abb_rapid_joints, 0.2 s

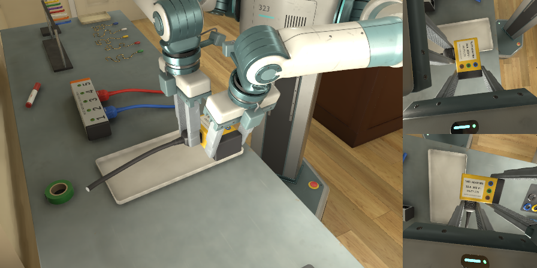R joints 117 12 -111 74 -58 84 -91, 665 -34 165, -5 3 -100, 56 83 0, 33. L joints 109 20 -103 73 -51 85 -73, 654 46 159, -21 -28 -94, -84 54 2, 65. Torso joints 598. Camera 1195 265 648, -70 -35 -62, -45 89 -1
T_ROB_R: MoveAbsJ [117.0,12.2,-111.4,73.9,-57.5,84.1,-91.2], vmax, fine, tool0;
T_ROB_R: g_MoveTo 32.9;
T_ROB_L: MoveAbsJ [109.5,20.3,-102.7,72.7,-51.4,85.1,-73.1], vmax, fine, tool0;
T_ROB_L: g_MoveTo 64.7;
Set_torso [597.5];

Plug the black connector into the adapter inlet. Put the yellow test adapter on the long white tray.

T_ROB_R: MoveAbsJ [116.5,11.8,-111.1,72.2,-57.1,85.2,-93.6], vmax, fine, tool0;
T_ROB_R: g_MoveTo 0.1;
T_ROB_L: MoveAbsJ [109.7,20.4,-102.8,73.0,-51.7,83.0,-70.6], vmax, fine, tool0;
T_ROB_L: g_MoveTo 54.8;
